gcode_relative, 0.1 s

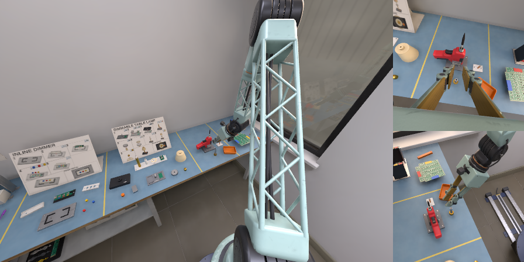R 710 -360 162, 57 1 -82, 2 -100 0, 28. Camera 57 170 866, 71 -38 -59, -47 -88 0

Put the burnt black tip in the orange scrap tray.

G91 G1 X9.6 Y-0.3 Z13.2 A0.0 B-0.2 C0.3 S28.5
